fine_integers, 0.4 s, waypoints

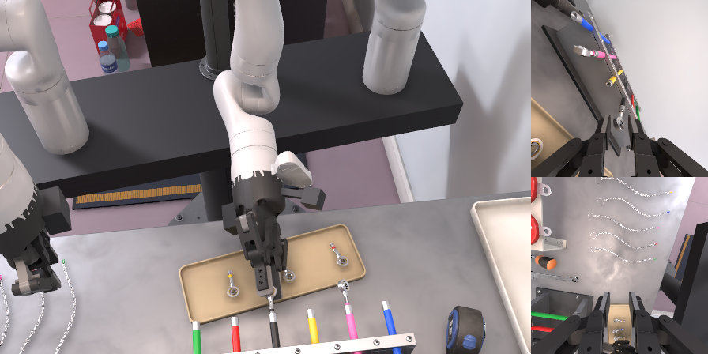R 494 -289 1016, 0 0 -100, -100 -6 0, 27. L 518 -30 898, 98 -12 -14, 8 -43 90, 25. Camera 836 -104 1609, -56 13 -82, 23 97 -1
49412,-28880,101592,-22861,21530,26,2697,51819,-3033,89811,16749,9383,13453,2490

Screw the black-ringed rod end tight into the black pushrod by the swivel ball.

49400,-28865,101600,-22864,21532,32,2698,51791,-3054,89717,15154,10943,11807,890
